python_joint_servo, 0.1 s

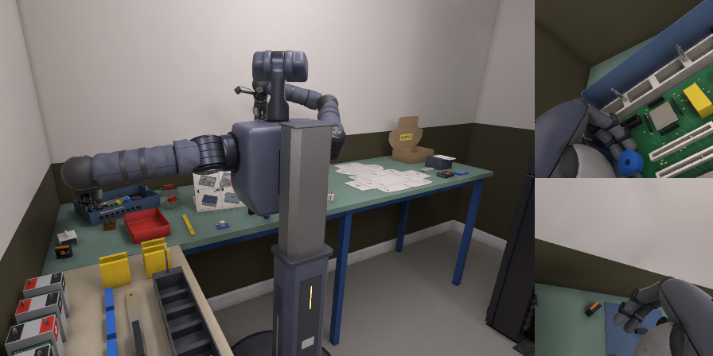R joints 112 37 -85 100 73 -104 85, 560 -180 328, 0 1 -100, 88 -47 0, 29, tips 15 25 124, 24 69 125, 7 69 125, -10 40 66, -21 39 60. L joints 61 82 -74 90 60 -48 44, 533 557 42, 0 1 -100, -91 -41 0, 21, tips 15 -28 125, 24 -65 126, 6 -64 125, -10 -40 66, -22 -39 59. Torso joints 692. Base. Camera -792 479 547, 84 -44 -31, -46 -89 1
right.servo_j([1.957, 0.653, -1.479, 1.744, 1.275, -1.817, 1.475])
right.gripper.move(0.029)
right.move_thumb(0.015, 0.025, 0.124)
right.move_index(0.024, 0.069, 0.125)
right.move_middle(0.007, 0.069, 0.125)
right.move_ring(-0.010, 0.040, 0.066)
right.move_little(-0.021, 0.039, 0.060)
left.servo_j([1.066, 1.431, -1.291, 1.573, 1.051, -0.838, 0.773])
left.gripper.move(0.021)
left.move_thumb(0.015, -0.028, 0.125)
left.move_index(0.024, -0.065, 0.126)
left.move_middle(0.006, -0.064, 0.125)
left.move_ring(-0.010, -0.040, 0.066)
left.move_little(-0.022, -0.039, 0.059)
torso.move(0.692)
base.move(0.000, 0.000, 0.000)

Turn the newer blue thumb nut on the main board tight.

right.servo_j([1.956, 0.653, -1.480, 1.742, 1.274, -1.816, 1.474])
right.move_thumb(0.016, 0.025, 0.124)
right.move_ring(-0.010, 0.041, 0.066)
left.servo_j([1.056, 1.442, -1.283, 1.497, 1.333, -0.724, 0.313])
left.gripper.move(0.005)
left.move_thumb(0.016, -0.041, 0.121)
left.move_index(0.023, -0.057, 0.124)
left.move_middle(0.006, -0.060, 0.123)
left.move_ring(-0.010, -0.040, 0.064)
